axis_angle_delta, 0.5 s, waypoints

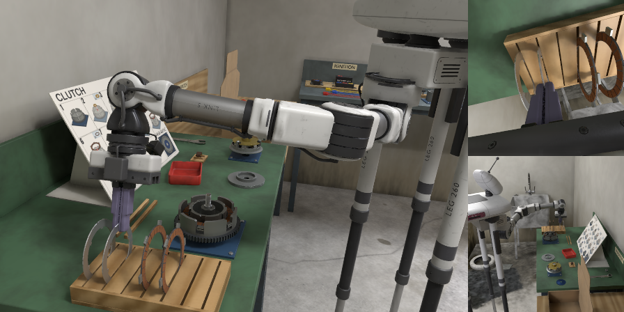R 894 110 75, 16 30 -94, -83 55 3, 1. Base. Camera 954 712 424, -38 -86 -35, -92 38 6

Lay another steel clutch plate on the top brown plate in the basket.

position: -1.6 -0.5 4.9; rotation: -0.78 -0.45 -0.44 7.3; gripper: 0.0
base: 0.0 0.0 0.0
